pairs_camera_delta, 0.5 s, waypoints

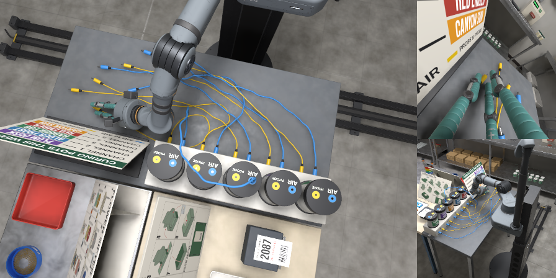R -394 -113 1059, -84 -18 52, -42 -39 -82, 25. Base. Camera 1058, 3 -20 -98

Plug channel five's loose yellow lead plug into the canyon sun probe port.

position x=-4 y=+2 z=+13 rotation rx=+0.1 ry=+0.1 rz=-0.1 | base forward=+0 left=+0 turn_left=+0.0
